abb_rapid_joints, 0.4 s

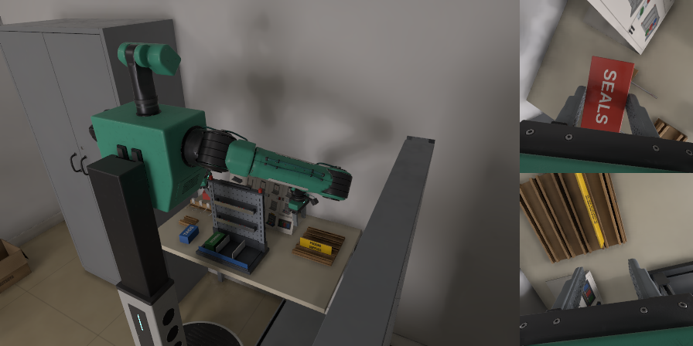R joints 54 57 -90 98 61 -63 -34, 511 -350 186, 5 -2 -100, -99 12 -5, 59. L joints 27 35 -51 87 37 -62 -32, 600 231 141, 31 -13 -94, -90 -34 -26, 55. Torso joints 923. Base. Camera -706 -856 1149, 76 44 -48, 49 -87 -4
T_ROB_R: MoveAbsJ [54.4,57.0,-90.2,98.3,61.2,-62.8,-34.0], vmax, fine, tool0;
T_ROB_R: g_MoveTo 59.0;
T_ROB_L: MoveAbsJ [27.3,35.2,-51.2,86.8,37.3,-62.1,-31.5], vmax, fine, tool0;
T_ROB_L: g_MoveTo 55.1;
Set_torso [922.8];
Set_base [0.0,0.0,0.0];

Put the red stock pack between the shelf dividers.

T_ROB_R: MoveAbsJ [54.5,56.9,-90.2,98.2,61.2,-62.9,-34.1], vmax, fine, tool0;
T_ROB_L: MoveAbsJ [19.1,38.9,-49.8,106.9,27.2,-72.5,-12.5], vmax, fine, tool0;
T_ROB_L: g_MoveTo 53.2;
